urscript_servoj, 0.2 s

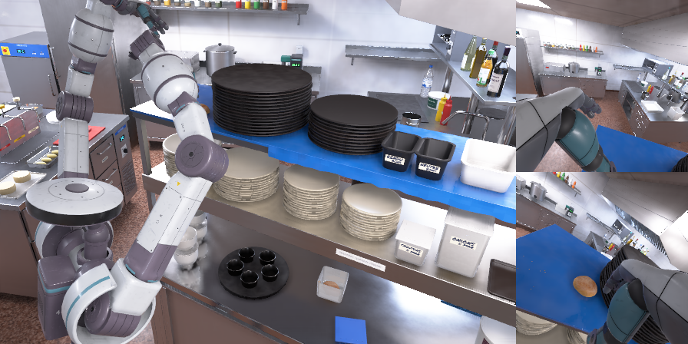R joints 151 1 -71 70 90 -102 58, 502 241 835, 13 -3 -99, 96 25 12, 55, tips 21 7 153, 21 110 154, 8 54 93. L joints 168 46 -89 52 79 -106 64, 552 531 1022, 51 -36 -78, -59 -81 -1, 119, tips 21 14 152, 30 -130 154, 6 -130 154. Torso joints 540. Camera -106 -1055 1327, 51 70 -49, 81 -58 1
servoj([2.6382, 0.0094, -1.2409, 1.2261, 1.5740, -1.7867, 1.0129]) # right
rq_move(137) # right
set_thumb([0.021, 0.007, 0.153]) # right
set_index([0.021, 0.110, 0.154]) # right
set_middle([0.008, 0.054, 0.093]) # right
servoj([2.9363, 0.8099, -1.5493, 0.9038, 1.3765, -1.8430, 1.1257]) # left
rq_move(0) # left
set_thumb([0.021, 0.014, 0.152]) # left
set_index([0.030, -0.130, 0.154]) # left
set_middle([0.006, -0.130, 0.154]) # left
set_torso([0.540])

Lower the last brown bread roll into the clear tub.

servoj([2.6903, -0.1125, -1.3468, 0.9868, 1.6471, -1.7699, 0.8662]) # right
rq_move(136) # right
set_index([0.021, 0.109, 0.154]) # right
servoj([2.9330, 0.8116, -1.5498, 0.9091, 1.3779, -1.8436, 1.1288]) # left
set_torso([0.541])
